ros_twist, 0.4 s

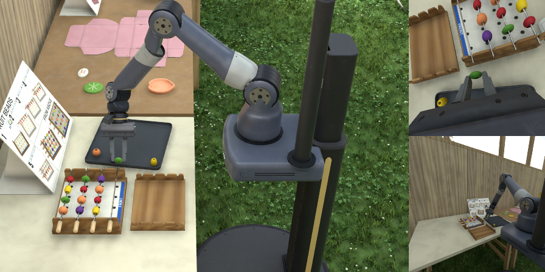R 530 8 64, 0 52 -86, 100 0 0, 26. Base. Camera 316 1633 1376, -4 -80 -60, -100 3 2

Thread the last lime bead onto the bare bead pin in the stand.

twist: {linear: {x: 0.001, y: 0.030, z: -0.027}, angular: {x: 0.53, y: 0.01, z: 0.01}}
gripper: {position: 0.000}
cmd_vel: {linear: {x: 0.000, y: 0.000}, angular: {z: 0.000}}
